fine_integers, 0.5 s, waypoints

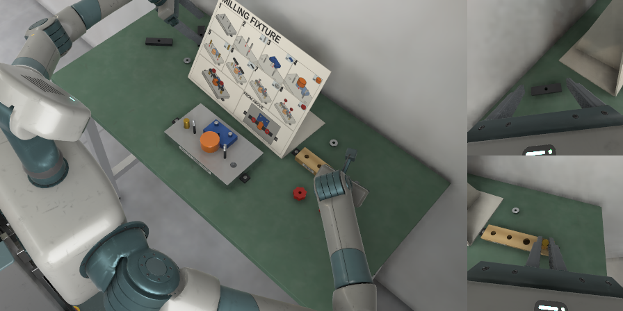R 711 -213 896, 61 15 -78, 24 -97 0, 17. L 747 522 896, 52 -39 -76, -60 -80 0, 112. Camera 3 -549 2124, 35 41 -84, 78 -63 2
71103,-21275,89627,-28652,-3511,-10181,1707,74739,52189,89561,26134,-8729,9737,11151

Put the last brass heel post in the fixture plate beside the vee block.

67618,-16912,95840,-27825,-5751,-9882,101,74741,52271,89532,26134,-8732,9734,11151
